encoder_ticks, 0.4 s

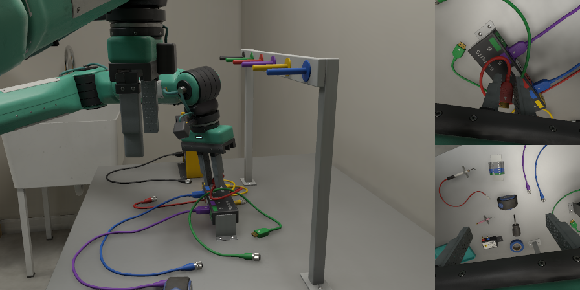R joints 111 10 -79 82 -71 107 -104, 546 37 281, 0 0 -100, 0 100 0, 110. L joints 102 55 -94 97 -89 89 -85, 633 343 101, 14 3 -99, -80 59 -9, 19. Torso joints 522. Camera 639 -449 400, 0 96 -27, 100 -1 -1
3314,2166,1147,2978,1244,3262,868,110,3203,2675,974,3149,1030,3064,1083,19,522

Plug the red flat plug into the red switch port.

3314,2166,1147,2978,1244,3262,868,110,3199,2698,974,3134,1130,3151,735,0,522
